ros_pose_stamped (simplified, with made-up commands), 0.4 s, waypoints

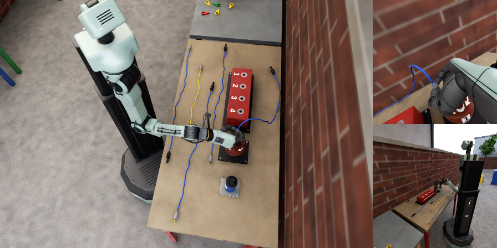R 425 391 1029, -17 84 -52, 98 21 3, 3, tips 22 40 128, 24 71 131, 8 54 76, -14 52 67. Base. Camera 893 -125 2345, -43 21 -88, 52 85 -6
pose: {position: {x: 0.4249, y: 0.3914, z: 1.0285}, orientation: {x: -0.540, y: -0.684, z: -0.318, w: 0.373}}
gripper: {position: 0.0032}
thumb: {thumb_x: 0.0224, thumb_y: 0.0404, thumb_z: 0.1275}
index: {index_x: 0.0241, index_y: 0.0709, index_z: 0.1306}
middle: {middle_x: 0.0083, middle_y: 0.0544, middle_z: 0.0757}
ring: {ring_x: -0.0136, ring_y: 0.0517, ring_z: 0.0670}
base: {forward: 0.0000, left: 0.0000, turn_left: 0.000}

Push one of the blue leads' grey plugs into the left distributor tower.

pose: {position: {x: 0.4249, y: 0.3915, z: 1.0265}, orientation: {x: -0.540, y: -0.682, z: -0.318, w: 0.377}}
gripper: {position: 0.0000}
thumb: {thumb_x: 0.0255, thumb_y: 0.0603, thumb_z: 0.1175}
index: {index_x: 0.0291, index_y: 0.0489, index_z: 0.1165}
middle: {middle_x: 0.0083, middle_y: 0.0554, middle_z: 0.0727}
ring: {ring_x: -0.0136, ring_y: 0.0527, ring_z: 0.0650}
